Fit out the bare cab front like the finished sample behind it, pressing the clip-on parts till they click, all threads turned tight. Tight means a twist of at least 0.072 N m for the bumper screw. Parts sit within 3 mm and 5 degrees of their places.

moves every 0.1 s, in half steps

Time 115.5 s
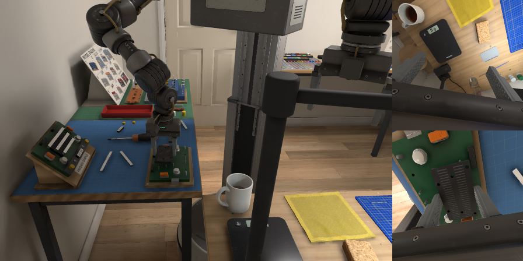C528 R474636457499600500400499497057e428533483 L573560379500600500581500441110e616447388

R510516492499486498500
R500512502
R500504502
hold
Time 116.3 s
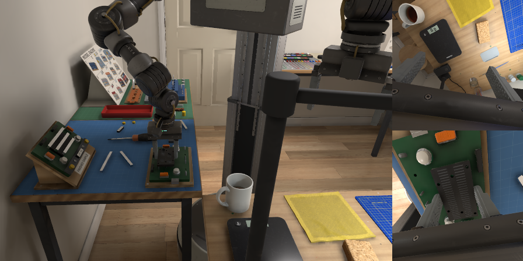C528 R475638456500600500400500494057e429534482 L573560379500600500581500441110e616447388

R502506500500500502500
R500506500
R500508500
R500508500
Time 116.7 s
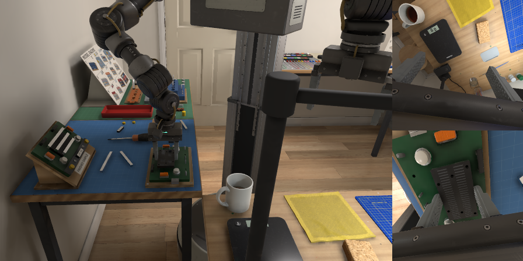C528 R475639457499600500400499494057e430535482 L573560380500600500581500441110e616447388

R500510500
R500510500
R500510500
R500510500
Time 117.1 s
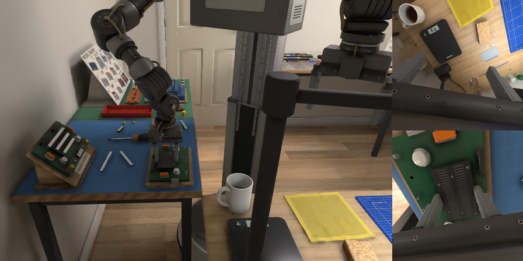C528 R475641457500600500400500494057e431536482 L573560380500600500581500441110e616447388

R500510500
hold
hold
R500502500500500500510
R500502500500500500506
